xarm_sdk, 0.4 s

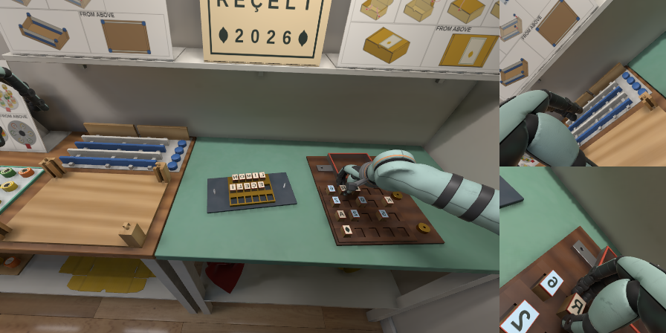R 562 -365 30, 0 0 -100, 100 -10 0, 21, tips 13 22 105, 20 56 105, 5 56 106. L 523 303 328, 0 1 -100, -100 0 0, 81, tips 13 10 103, 18 -89 104, 3 -90 105. Base. Camera 207 -12 508, 70 -11 -70, -13 -99 3
right.set_servo_cartesian([562.2, -365.2, 30.4, -179.9, 0.1, 84.5])
right.set_gripper_position(225)
right.move_thumb(12.8, 22.1, 105.0)
right.move_index(20.4, 56.3, 105.3)
right.move_middle(5.1, 55.9, 105.7)
left.set_servo_cartesian([523.1, 302.9, 328.4, 179.9, 0.3, -89.9])
left.set_gripper_position(850)
left.move_thumb(12.7, 10.3, 103.3)
left.move_index(17.8, -89.0, 104.3)
left.move_middle(3.4, -89.5, 105.3)
base.move(0.0, 0.0, 0.0)

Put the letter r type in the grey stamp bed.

right.set_servo_cartesian([562.9, -361.9, 54.0, -179.8, 0.1, 84.8])
right.set_gripper_position(46)
right.move_thumb(14.6, 39.0, 99.8)
right.move_index(19.1, 49.6, 103.5)
right.move_middle(4.9, 48.4, 102.3)
left.set_servo_cartesian([523.1, 302.7, 328.5, 179.9, 0.3, -89.9])
